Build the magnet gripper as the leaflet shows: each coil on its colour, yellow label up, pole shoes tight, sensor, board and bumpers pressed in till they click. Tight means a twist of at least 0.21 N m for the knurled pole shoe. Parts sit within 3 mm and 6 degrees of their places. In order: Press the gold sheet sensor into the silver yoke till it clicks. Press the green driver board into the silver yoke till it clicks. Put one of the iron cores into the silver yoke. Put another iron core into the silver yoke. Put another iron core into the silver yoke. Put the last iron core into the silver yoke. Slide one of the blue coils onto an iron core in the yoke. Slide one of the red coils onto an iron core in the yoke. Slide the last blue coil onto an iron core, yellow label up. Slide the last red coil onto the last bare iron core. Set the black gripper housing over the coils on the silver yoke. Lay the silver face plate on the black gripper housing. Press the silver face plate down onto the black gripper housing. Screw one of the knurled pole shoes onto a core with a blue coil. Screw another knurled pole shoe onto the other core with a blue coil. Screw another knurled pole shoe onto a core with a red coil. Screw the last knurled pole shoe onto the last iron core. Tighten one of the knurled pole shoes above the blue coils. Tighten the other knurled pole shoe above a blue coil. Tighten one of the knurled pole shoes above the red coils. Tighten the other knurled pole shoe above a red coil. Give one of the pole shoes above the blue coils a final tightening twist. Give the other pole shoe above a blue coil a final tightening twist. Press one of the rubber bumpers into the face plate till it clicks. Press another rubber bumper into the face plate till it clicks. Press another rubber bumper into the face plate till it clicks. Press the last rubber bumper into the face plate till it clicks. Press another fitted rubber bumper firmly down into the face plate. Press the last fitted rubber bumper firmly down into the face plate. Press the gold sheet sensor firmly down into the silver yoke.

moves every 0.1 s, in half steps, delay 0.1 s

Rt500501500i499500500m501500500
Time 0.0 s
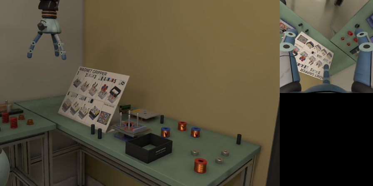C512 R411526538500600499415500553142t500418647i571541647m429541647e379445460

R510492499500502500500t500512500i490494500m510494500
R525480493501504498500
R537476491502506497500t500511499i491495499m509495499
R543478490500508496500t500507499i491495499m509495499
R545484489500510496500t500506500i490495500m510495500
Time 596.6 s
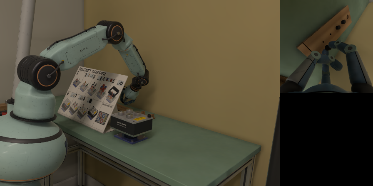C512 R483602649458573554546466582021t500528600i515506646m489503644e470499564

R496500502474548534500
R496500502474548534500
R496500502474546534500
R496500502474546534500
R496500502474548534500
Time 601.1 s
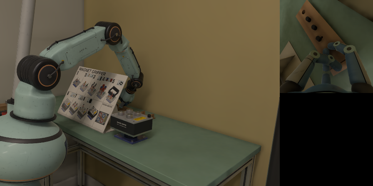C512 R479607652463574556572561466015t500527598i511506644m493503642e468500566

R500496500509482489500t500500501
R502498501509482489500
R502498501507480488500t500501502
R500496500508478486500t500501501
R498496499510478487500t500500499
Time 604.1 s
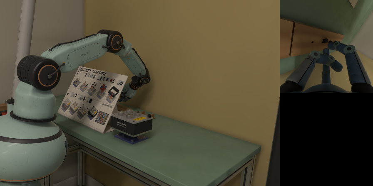C512 R476602656444571542452430553015t500527597i511506644m493503642e469510570

R495500504519474488500
Rt500500502
hold
hold
Rt500500498i506504502m494505503
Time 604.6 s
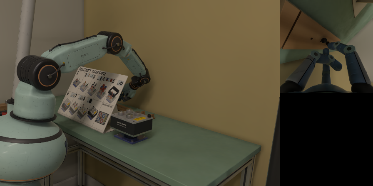C512 R475602656443571542442429541015t500527599i511506644m493503642e469511570

hold
Ri506504502
Ri505503501m494503501
Rm494503501
Rt500500501m494503501
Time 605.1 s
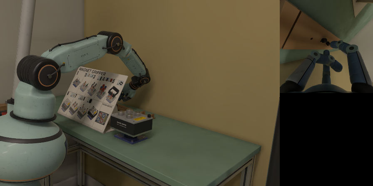C512 R475602656443571542443429541028t500527597i519510646m485508645e469511570

Rm495503501
Rt500500502m497502501
Rt500500502
Rt500501502
Rt500501502
Rt500501503
R499502502
R493514505t500500501
R488528509
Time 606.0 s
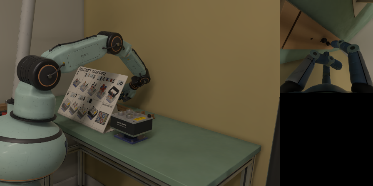C512 R475602657443571542443429541033t500528602i520511646m481511647e469511571

R488530509
R493524505
R496514502
hold
hold
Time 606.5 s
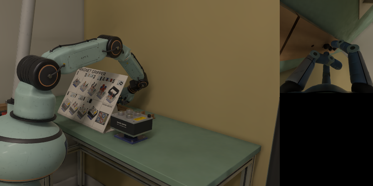C512 R473608658443571542443429541033t500528602i520511646m481511647e469515573

hold
hold
R502504501499500502500
R502506501
R500506500
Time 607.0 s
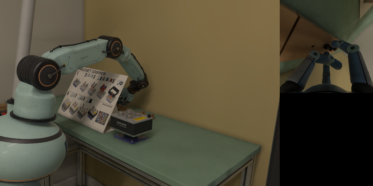C512 R473609658442571541443429542033t500528602i520511646m481511647e469516573

R500506500
hold
R500504500
R500504500
R500506500
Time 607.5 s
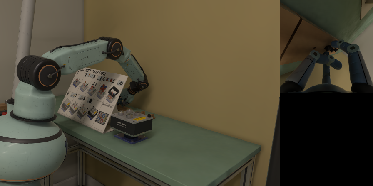C512 R473610658442571541443429542033t500528602i520511646m481511647e469517573

hold
hold
hold
Ri496498500m504497500
Ri494497498m506496498
Ri493497498m507496498
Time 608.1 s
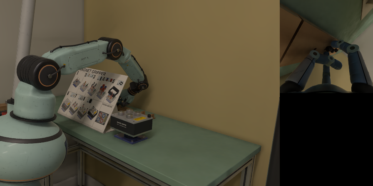C512 R473611658442571541443429542029t500528602i517510646m483510646e469518573

Ri493496497m508496496
Ri494496498m508496496
Ri494496498m508495496
hold
hold
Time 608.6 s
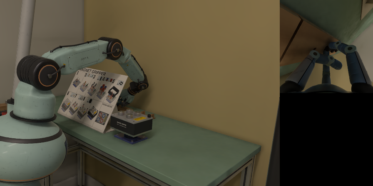C512 R473611658442570541443429542022t500528602i514507645m488506644e469517573

Rm507498497
Rt500500498i494497497
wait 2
R501494498
R501486498
R500482500
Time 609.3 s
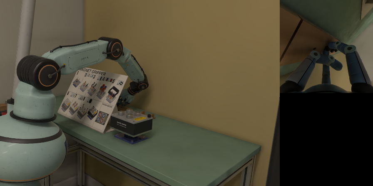C512 R473610658442570541443429542022t500528600i514506645m488505644e469517573

R499482502
R500482500
R500482500
R500482500
R500482500
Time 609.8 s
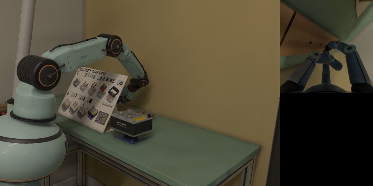C512 R473605658442571541443429542021t500528600i514506645m488505644e468513572

hold
R500496500
hold
hold
R503500499484520512500
R505500498468542523500
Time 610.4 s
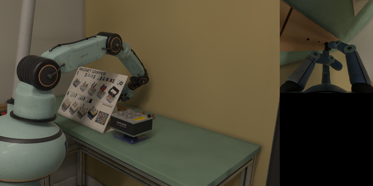C512 R473603658442571541443429542021t500528600i514506645m488505644e468512572

R506500497462550527500
R504500498464550528500
R504500498464550528500
R504500498464548528500
R504500498464548528500
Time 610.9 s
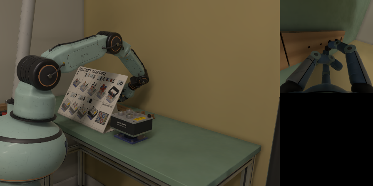C512 R474603658444571543487441580021t500528600i514506645m488505644e468510571

R504500498464550528500
R503500499465550529500
R503500499465550529500
R504500498465548529500
R504500498465548529500
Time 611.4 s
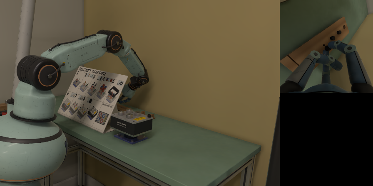C512 R475603657446571544540475588021t500528600i514506645m488505644e469509570

R504500498465548529500
R503500499468546528500
R501502498472544525500
R501502498472542525500
R500500500473540524500
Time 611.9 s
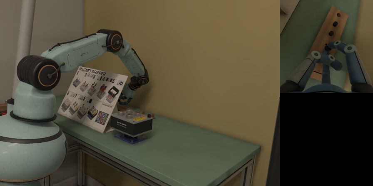C512 R476603657447571546576515564021t500528600i514506645m488505644e469508570

R500502500473538524500
R500502500476538523500
R500504500476538523500
R500502500476536523500
R500504500476536523500
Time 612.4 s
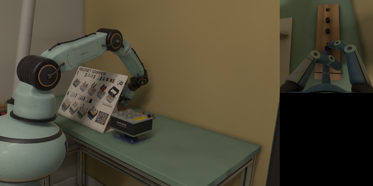C512 R476604657448572547585548521021t500528600i514506645m488505644e469507570

R500504500477536521500
R500502500476536523500
R500502500476538523500
R500504500476538523500
R500504500476536523500
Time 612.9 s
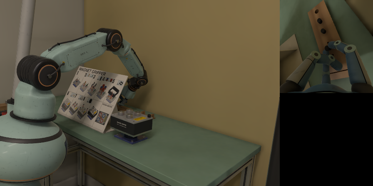C512 R476605657450572548573565479021t500528600i514506645m488505644e468507569

R500506500478534522500
R500504500488522514500
hold
hold
hold
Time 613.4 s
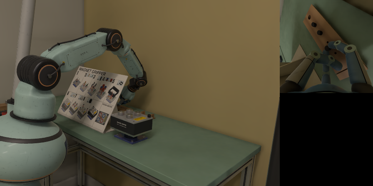C512 R476605657450572549558569457021t500528600i514506645m488505644e469507569

R499502502498500496500
R499502502496500495500
R499504502496500495500
R500504500498500496500
R498504499
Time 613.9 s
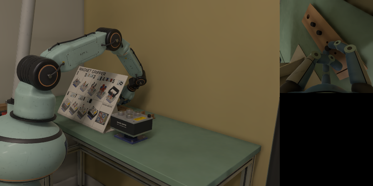C512 R476606657452574547560567455021t500528600i514506645m488505644e468507570

hold
hold
hold
R500502500
hold
hold
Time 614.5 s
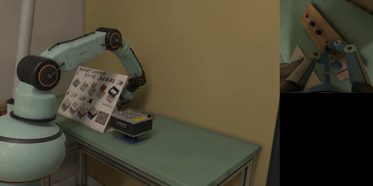C512 R476607657453575547560566455021t500528600i514506645m488505644e468507570

hold
R500502500
hold
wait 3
R500502500
hold
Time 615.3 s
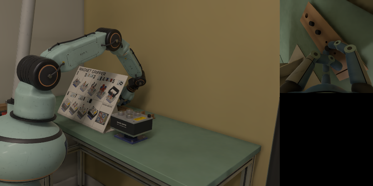C512 R476607657453575547560566455021t500528600i514506645m488505644e468507570

hold
hold
R500502500
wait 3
R500502500
hold
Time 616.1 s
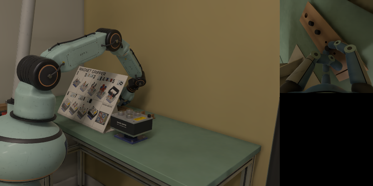C512 R476608657453575547560566455021t500528600i514506645m488505644e468507570

hold
hold
hold
hold
hold
R500502500
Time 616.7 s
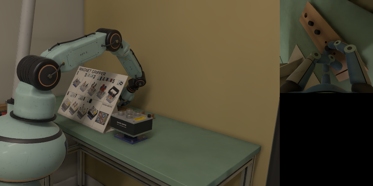C512 R476608657453575547560566455021t500528600i514506645m488505644e468507570

hold
hold
R500500500
hold
hold
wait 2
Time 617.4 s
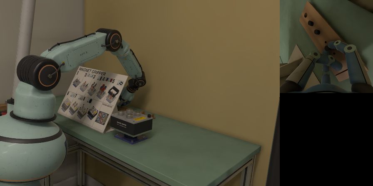C512 R476608657453575547560566455021t500528600i514505645m489505644e468508570

hold
Rt500499500i504502500m496502500
hold
Rt500499499
Rt500500498i503503499m497502499
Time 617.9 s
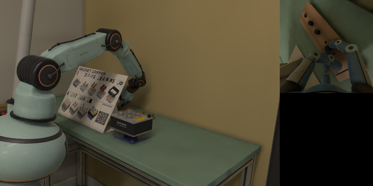C512 R476608657453575547560566455025t500527600i517507645m486506643e468508570

Ri504504500m495504501
Ri504505501m496504502
Rt500500501m499502502
Rt500500502i501502502
Rt500500502m502501501
Rt500501502m503502501
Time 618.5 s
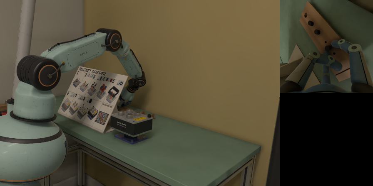C512 R476608657453575547560566455031t500528600i521511646m483509645e468507570

Rt500501502i500501501
Ri500502501m502503501
Ri501503501m499504502
R502500501m495505503
R503496499i501504501m493506503
R506492494
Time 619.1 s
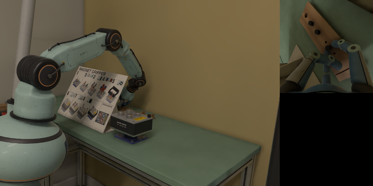C512 R476607657453575547560566455032t500529602i521513647m484510646e468507570

R509486489i500499499m498500499
R512478486m498497498
R513476489m501496498
Ri500499500m501499500
R501498498
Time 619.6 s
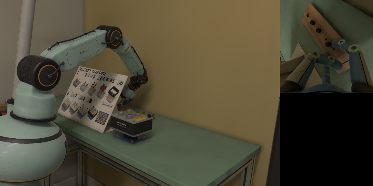C512 R479603654453575547560566455034t500529602i521513646m480510646e468504568

hold
Rt500496508i495497500m503499500
R499494502496490486500t500463539i498499500m499501500
R498486503493476468500t500457540
R496482502491468458500t500460530
